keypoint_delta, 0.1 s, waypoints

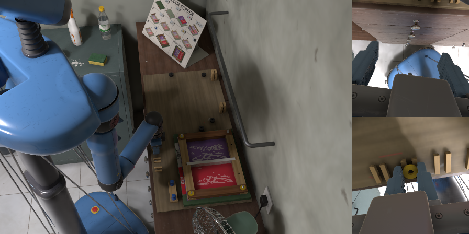R -96 1511 1040, 0 100 0, 12 0 -99, 23. L -269 1421 1090, 57 82 0, 0 1 -100, 94. Base. Camera 1547, 0 77 63, 100 0 0

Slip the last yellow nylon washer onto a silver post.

R510470500501500495499500505 L499501500501498500499500500 B500500500
